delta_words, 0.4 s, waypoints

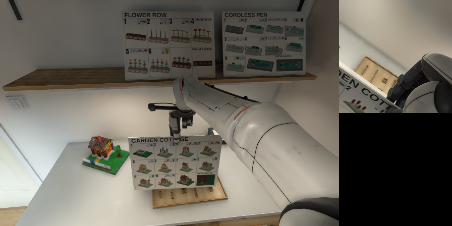R 30 470 522, 2 99 -14, -7 14 99, 0, tips 22 56 176, 34 74 178, 9 74 178, -14 60 79, -31 60 72. Base. Camera 803, 0 54 84, 100 0 0

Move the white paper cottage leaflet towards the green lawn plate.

R left 156 up 1 near 51 ccw 1 tipleft 1 open 1t503527489i497488494m498487493r500500500l501499500
